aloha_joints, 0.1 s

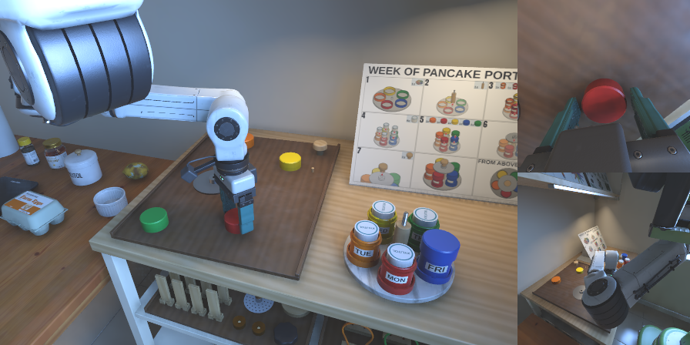R joints -63 73 114 127 -61 -82 -29, 602 -18 34, 0 0 -100, -65 -76 0, 72. Torso joints 506. Base. Camera 51 -287 531, 79 31 -54, 33 -94 -5
[-1.099, 1.267, 1.997, 2.210, -1.073, -1.433, -0.501, 0.77, 0.506, 0.000, 0.000, 0.000]

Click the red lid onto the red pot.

[-1.102, 1.262, 2.007, 2.207, -1.063, -1.428, -0.499, 0.77, 0.506, 0.000, 0.000, 0.000]
